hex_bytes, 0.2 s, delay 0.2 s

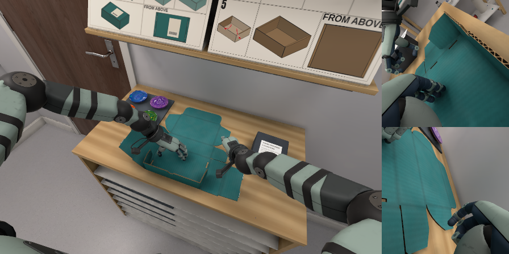R 157 612 410, 15 96 25, -28 -21 94, 33, tips 13 8 92, 13 70 92, 5 37 62, -8 34 55. L -60 632 401, 3 100 2, -99 3 15, 81, tips 13 7 102, 18 -89 104, 3 -90 105, -11 -90 102. Base. Camera 645, 2 75 66, 100 -2 0

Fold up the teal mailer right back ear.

81A7E986C800800800965800800800800800800800800800800800800800800800800800800000800800800800800800800800800800800800800800800
